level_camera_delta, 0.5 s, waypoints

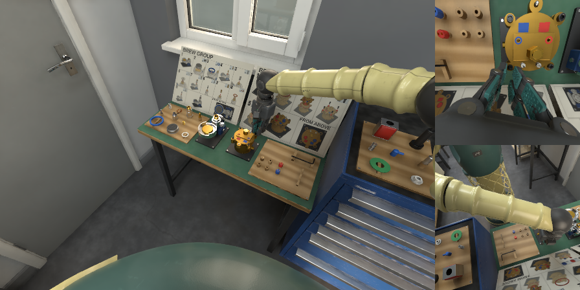R 183 635 671, 0 100 -1, -67 0 74, 15. Camera 1472, 0 74 67, 100 0 0

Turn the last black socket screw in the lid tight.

R505500481500612499486
